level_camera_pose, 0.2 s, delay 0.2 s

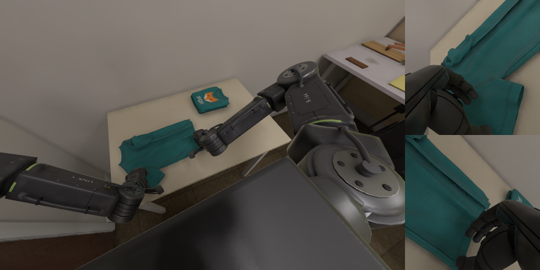R -16 556 306, -1 100 3, -41 -3 91, 28, tips 12 19 104, 18 59 105, 3 60 105, -10 60 102, -23 62 92. L -222 555 143, -1 100 3, 41 3 -91, 39, tips 13 -14 104, 17 -66 106, 3 -65 105, -11 -66 102, -24 -68 92. Base. Camera 601, 0 84 54, 100 0 0
R496639327499600503459497591028t500500500i500500500m500500500r500500500l500500500 L445639286499600503541503409039t500500500i500500500m500500500r500500500l500500500 B500500500

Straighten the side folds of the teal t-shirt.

R497640326499600503459497591028i500501500r500501500 L445640284499600502541502409039
